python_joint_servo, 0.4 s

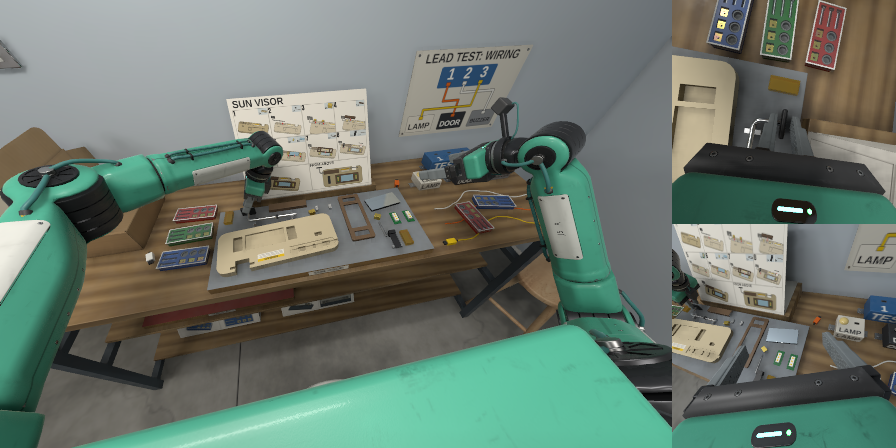R joints 19 48 12 127 -114 85 4, 553 -368 235, 73 35 -59, 43 -90 0, 110. L joints 89 14 -102 67 78 -101 -37, 701 151 62, -1 47 -88, 100 1 -1, 20. Torso joints 622. Base. Head -12 48. Camera 133 -18 561, 65 -14 -74, -20 -98 0
right.servo_j([0.329, 0.843, 0.208, 2.221, -1.993, 1.483, 0.062])
right.gripper.move(0.110)
left.servo_j([1.557, 0.248, -1.784, 1.170, 1.354, -1.764, -0.643])
left.gripper.move(0.020)
torso.move(0.622)
base.move(0.000, 0.000, 0.000)
head.move(-0.205, 0.836)

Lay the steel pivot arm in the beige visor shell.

right.servo_j([0.329, 0.843, 0.207, 2.221, -1.994, 1.483, 0.063])
left.servo_j([1.555, 0.250, -1.781, 1.169, 1.357, -1.761, -0.646])
left.gripper.move(0.000)
